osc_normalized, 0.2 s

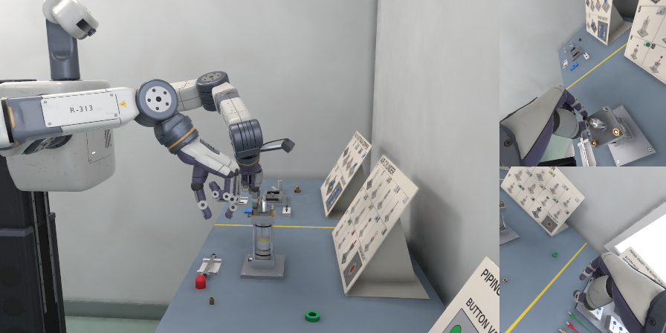R 501 -370 273, 0 0 -100, 98 17 0, 12, tips 15 28 124, 16 66 126, 7 44 74, -10 40 66, -22 39 60. L 537 22 175, 0 0 -100, 2 -100 0, 0, tips 15 -36 125, 16 -57 125, 6 -44 73, -10 -40 65, -22 -39 59. Base. Camera 629 -1146 517, -9 98 -20, 100 9 -1

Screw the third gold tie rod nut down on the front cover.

[0.000, 0.000, 0.000, 0.000, 0.000, 0.000, 0.75, 0.000, 0.000, 0.000, 0.000, 0.000, 0.000, 0.000, 0.000, 0.000, 0.000, 0.000, 0.000, 0.000, 0.000, 0.000, 0.004, 0.002, -0.001, -0.001, 0.002, -0.590, 1.00, 0.000, -0.015, -0.006, 0.000, 0.014, -0.007, 0.000, -0.001, -0.010, 0.000, 0.000, -0.010, 0.003, -0.003, -0.009, 0.000, 0.000, 0.000]
